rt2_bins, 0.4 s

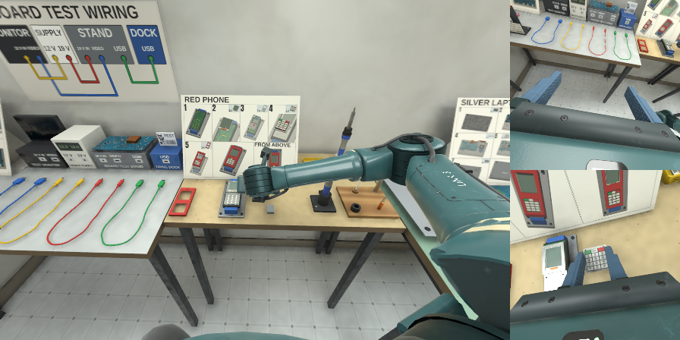R 536 -219 55, 64 -28 -72, -40 -91 0, 35. L 299 494 213, 79 -35 -50, -43 -90 -4, 110. Base. Head -22 38. Camera 109 -33 485, 73 -30 -61, -38 -93 0

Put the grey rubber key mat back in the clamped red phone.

0 128 178 140 128 128 128 193 128 128 128 128 128 128 0 128 128 128 128 128
